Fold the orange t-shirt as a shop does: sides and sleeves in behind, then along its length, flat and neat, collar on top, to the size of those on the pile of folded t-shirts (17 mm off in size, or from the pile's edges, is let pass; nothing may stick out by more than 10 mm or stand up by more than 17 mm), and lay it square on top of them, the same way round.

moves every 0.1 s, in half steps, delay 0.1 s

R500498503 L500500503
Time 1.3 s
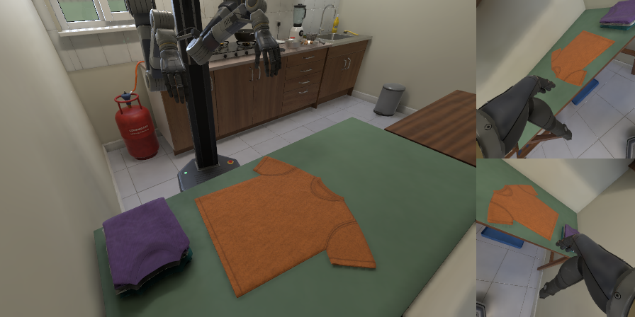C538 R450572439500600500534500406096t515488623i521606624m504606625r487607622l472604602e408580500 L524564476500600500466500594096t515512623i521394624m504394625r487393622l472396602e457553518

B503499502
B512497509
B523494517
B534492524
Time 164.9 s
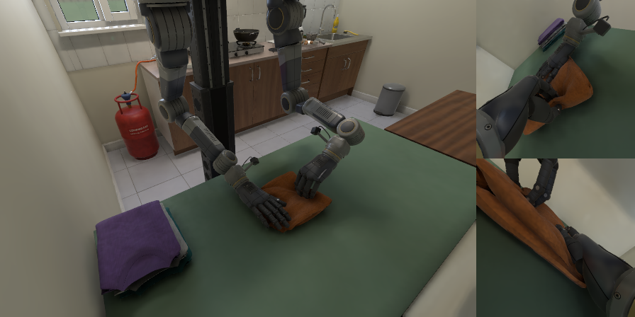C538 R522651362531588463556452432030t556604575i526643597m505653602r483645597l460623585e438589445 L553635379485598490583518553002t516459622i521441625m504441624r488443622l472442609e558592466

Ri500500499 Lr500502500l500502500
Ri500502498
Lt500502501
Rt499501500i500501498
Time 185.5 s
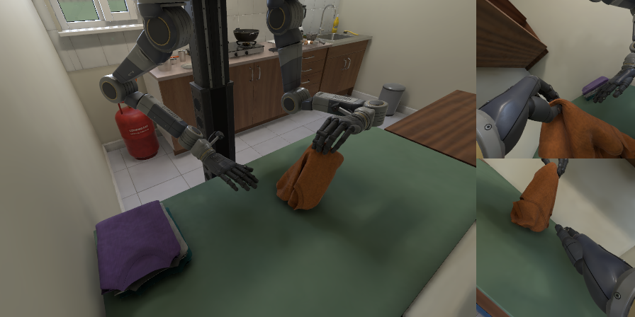C538 R497635383536588469566452442030t556604574i526643597m505653602r483645597l460623585e397565437 L558591378437564456553577536001t515458623i521443625m505443625r487448622l472446609e559592465

L527520518
L524520518503502497500
L522520517
L522520517501500496500
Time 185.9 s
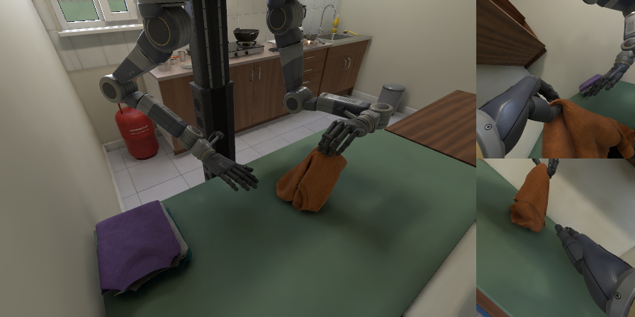C538 R497635383536588469566452442030t556604574i526643597m505653602r483645597l460623585e397565437 L563596382437565458554576536001t515458623i521443625m505443625r487448622l472446609e561591465

L525522517501500496500
L525522517503500497500
L524520516503500497500
L522520517503500497500e515496508
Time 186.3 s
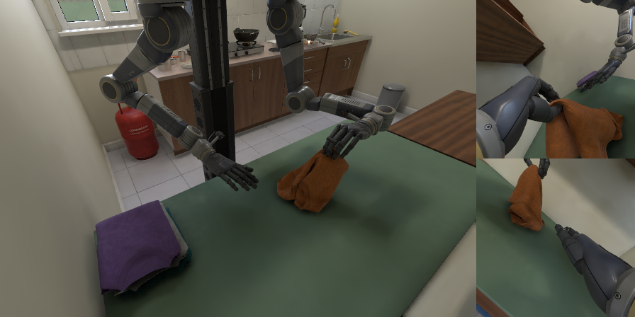C538 R497635383536588469566452442030t556604574i526643597m505653602r483645597l460623585e397565437 L569601385438567459556574537001t515458623i521443625m505443625r487448622l472446609e563591465

L521518516503500497500
L518514513
L510510509500500497500
L506508508
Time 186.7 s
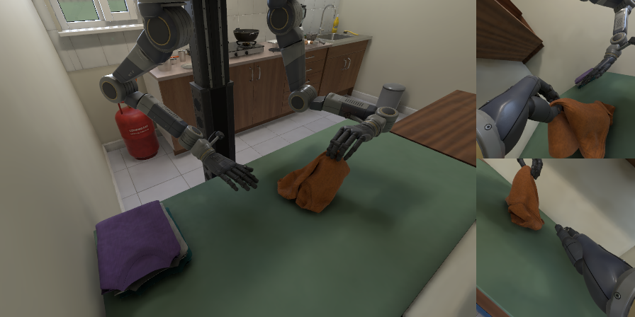C538 R497635383536588469566452442030t556604574i526643597m505653602r483645597l460623585e397565437 L574605388440569460557573538001t515458623i521443625m505443625r487448622l472446609e566590466

L502504504501500499500
hold
hold
L499498501
hold
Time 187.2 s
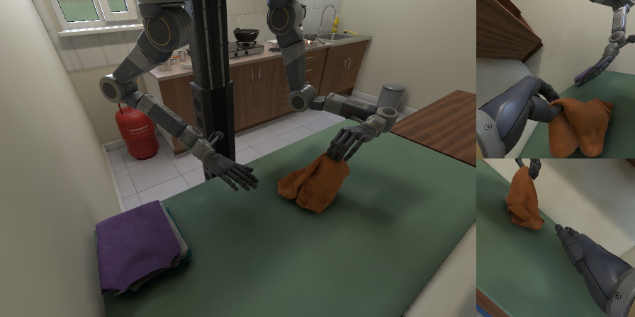C538 R497635383536588469566452442030t556604574i526643597m505653602r483645597l460623585e397565437 L574606389440570460558572539001t515459623i521443625m505443625r487448622l472446609e566590466

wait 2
L502502504
L506506505501500499500
L509512508503500497500
L512516511502500494500
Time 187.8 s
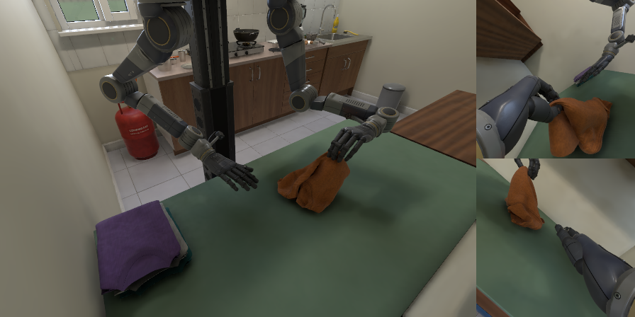C538 R497635383536588469566452442030t556604574i526643597m505653602r483645597l460623585e397565437 L575607389441570461558571539001t515459623i521443625m505443625r487448622l472446609e566590466

L516520512505500491500
L518522513505500491500
L518524513505500491500
L518526513506500490500
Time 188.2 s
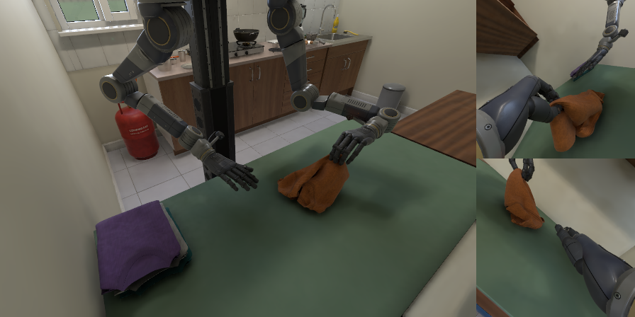C538 R497635383536588469566452442030t556604574i526643597m505653602r483645597l460623585e397565437 L579612392445575463562566541001t515459623i521443625m505443625r487448622l472446609e568589466

L518524513505500491500
L516524515507500493500
L516526515506500490500
L518526513508500488500
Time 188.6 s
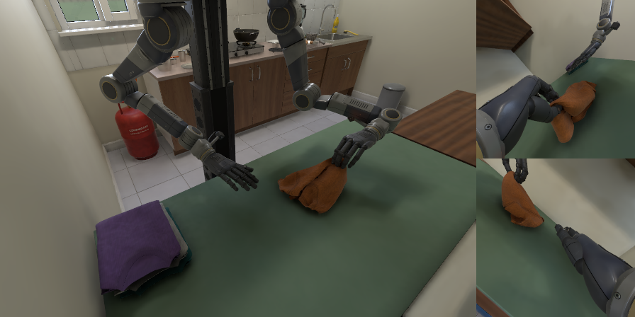C538 R497635383536588469566452442030t556604574i526643597m505653602r483645597l460623585e397565437 L583618394450580467567560544001t515459623i520443625m505443625r487448622l472446609e570589466

L518526513508500488500
L518526513508500488500
L516526512509500487500
L515524510509500487500
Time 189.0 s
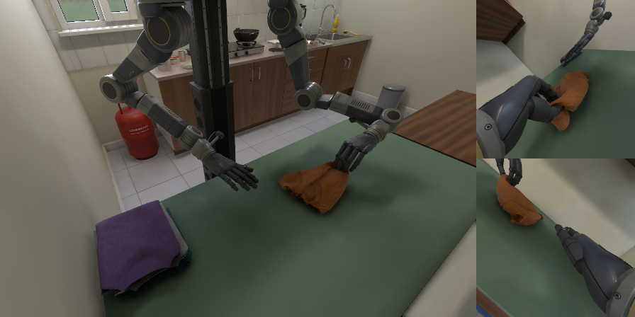C538 R497635383536588469566452442030t556604574i526643597m505653602r483645597l460623585e397565437 L588624397458586472572551548001t515459623i520443625m505443625r487448622l472446609e571588467

L515522510508500488500
L512518511505500491500
L507514507504500493500
L504510504502500494500
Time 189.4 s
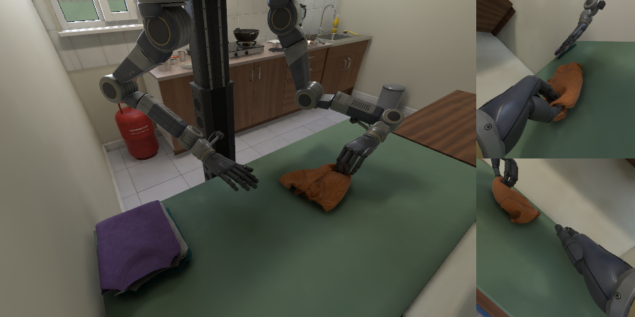C538 R497635383536588469566452442030t556604574i526643597m505653602r483645597l460623585e397565437 L591629399464590476575543550001t515459623i520443625m505443625r487448622l472446609e572588467

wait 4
Lt502487495i500509497m500504498r500499500l500499500
Lt501495498i500503498m500501499r500496500l500495500
Lt500505501i500498500m499497500r500492500l499493500
Lt500509502i500496501m499496501r500492500l500492500
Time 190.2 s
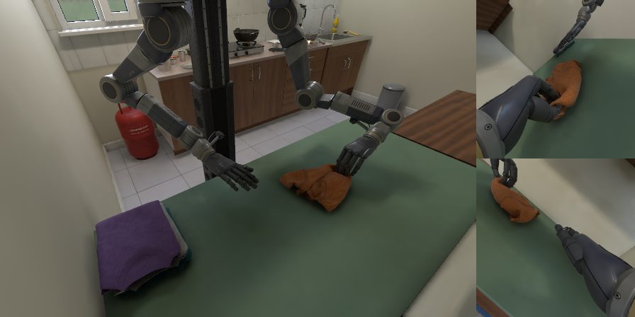C538 R497635383536588469566452442030t556604574i526643597m505653602r483645597l460623585e397565437 L592630399466591477576541550001t515459623i521443625m505443625r487446622l472444609e572588467

Lt500510502i500496501m500496501
Lt500506501l501497500
Li500499500m500499500
hold
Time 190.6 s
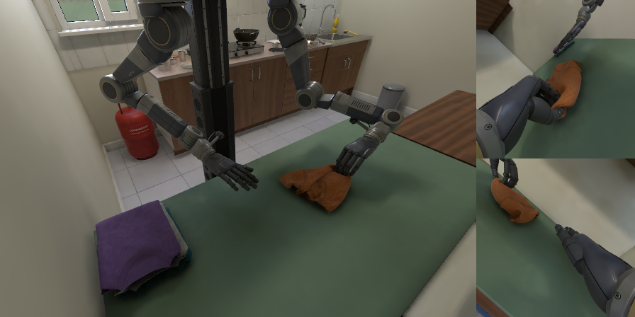C538 R497635383536588469566452442030t556604574i526643597m505653602r483645597l460623585e397565437 L592630399466591477576541551014t515468625i521439626m504439625r487439622l472437609e572588467

Lt500506500i500494500m500494500r500494500l500494500
hold
Lr500495500
hold
hold
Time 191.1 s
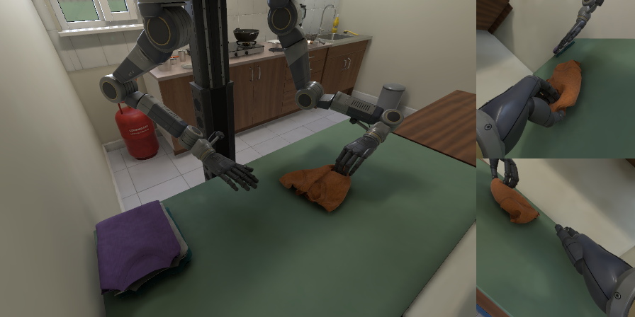C538 R497635383536588469566452442030t556604574i526643597m505653602r483645597l460623585e397565437 L592630399466591477576541551025t515473625i521433626m504433625r487432622l472431609e572588467

hold
Lt500505500i500495500m500495500r500495500l500495500
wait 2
Lm500498500
hold
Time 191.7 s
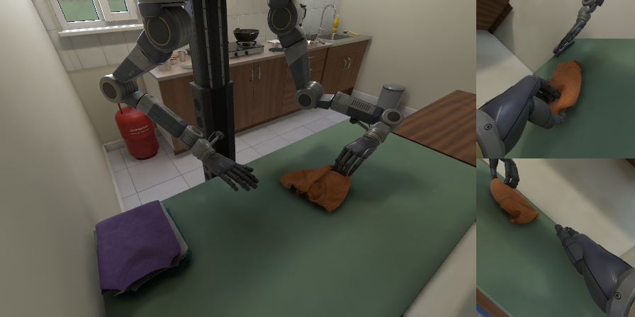C538 R497635383536588469566452442030t556604574i526643597m505653602r483645597l460623585e397565437 L592630399466591477576541551034t515478624i521428626m504428625r487428622l472426609e572588467

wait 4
L500492503501500499500t500502500i500499500m500499500r500499500l500499500
L500482503503500497500t500504500i500497500m500497500r500497500l500497500
L502472504504500496500
L504464504505500494500t500504500i500497500m500497500r500497500l500496500
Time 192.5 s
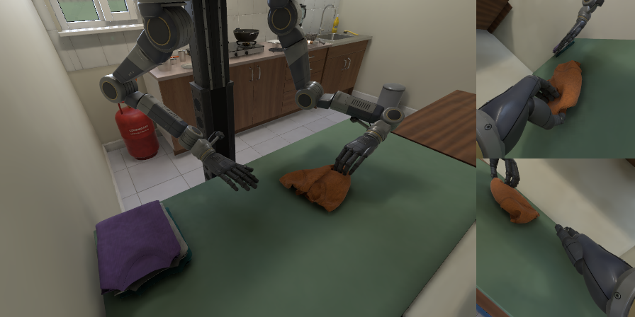C538 R498635383536588469566452442030t556604574i526643597m505653602r483645597l460623585e397565437 L592629400467592478576539551037t515479624i521426626m504427625r487426622l472425609e572588467

L506460502505496491500t500502500r500498500
L504458501506490490500r500498500
L503460500509482490500m500499500
L505462497511478488500t500501500
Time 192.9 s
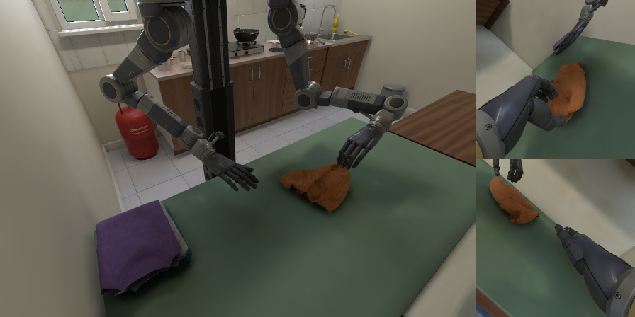C538 R498635383536588469566452442030t556604574i526643597m505653602r483645597l460623585e397565437 L593620400474595481577532555044t515483624i521424626m504424625r487423622l472421609e571588468

L507466493511478488500
L508470491511478491500
L506476490509480492500
L506484490507482493500i500499500
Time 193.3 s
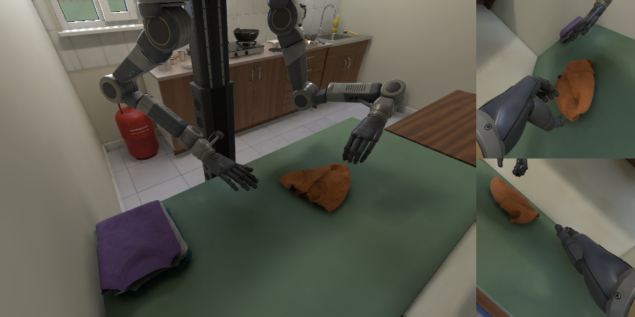C538 R497635383536588469566452442030t556604574i526643597m505653602r483645597l460623585e397565437 L595613399485598486568521570045t515483624i521424626m504423625r487423622l472421609e569589469

L504490493504488493500
L502492494504492496500
hold
hold
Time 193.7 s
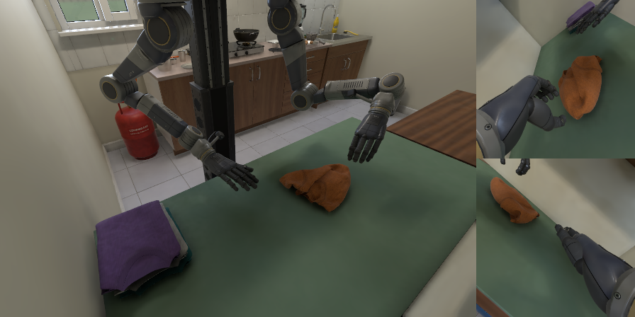C538 R497635383536588469566452442030t556604574i526643597m505653602r483645597l460623585e397565437 L597611397491599489561514578045t515483624i521423626m504423625r487423622l472421609e568589469

hold
B499502497
B495507489
B490514477
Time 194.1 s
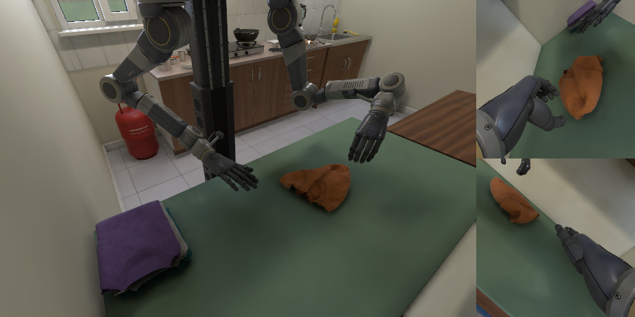C538 R497635383536588469566452442030t556604574i526643597m505653602r483645597l460623585e397565438 L597610396491599489561514578045t515483624i521423626m504423625r487423622l472421609e569589468

B485521464
B481528453
B477535444
B475540437
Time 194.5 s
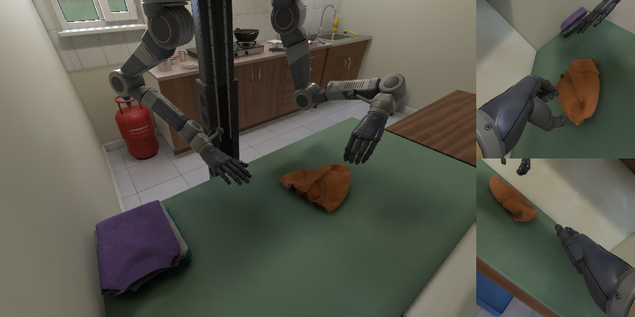C538 R493635392533588465560452436030t556604574i526643597m505653602r483645597l460623585e398565457 L593610395490599490569514571045t515483624i521423626m504423625r487423622l472421609e572589470

B473543431
B472545427
B471546425
B471546425
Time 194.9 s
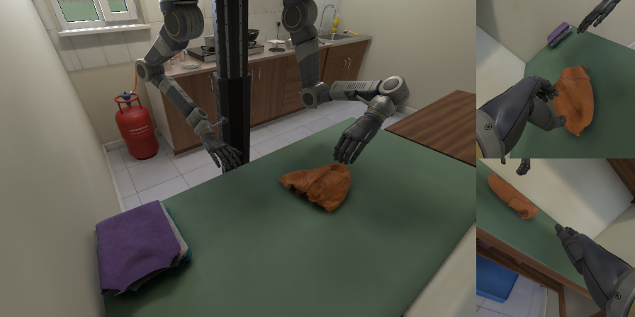C538 R487635413525588459545452425030t556604574i526643597m505653602r483645597l460623585e408565495 L586610395488599492582514555045t515483624i521423626m504423625r487423622l472421609e581589472

B472544427
B474541432
B476537439
B479532448
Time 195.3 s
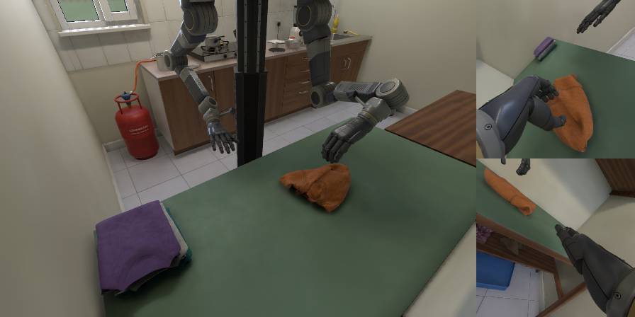C538 R486635435515588454527452417030t556604574i526643597m505653602r483645597l460623585e427565533 L578610396487599495593514535045t515483624i521423626m504423625r487423622l472421609e590589471

B483526457
B487519468
B492512480
R496502499500500500500
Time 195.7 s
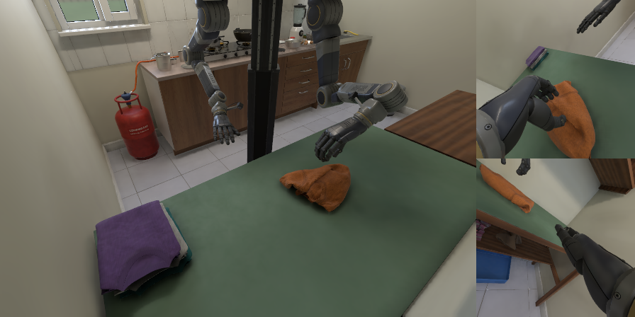C538 R488635449508588453516452414030t556604574i526643597m505653602r483645597l460623585e443565553 L574610397486599497596514522045t515483624i521423626m504423625r487423622l472421609e596589470

hold
hold
hold
hold
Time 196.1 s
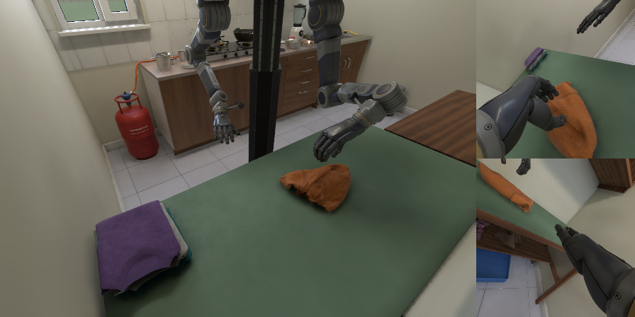C538 R487635449508588453515452413030t556604574i526643597m505653602r483645597l460623585e444565555 L572611396486599497597514521045t515483624i521423626m504423625r487423622l472421609e597589470

hold
Rt503498501i500498502
Rt518481511i498490510m500493506r500498503
Rt521452530i497482517m500479516r501490510l502497504
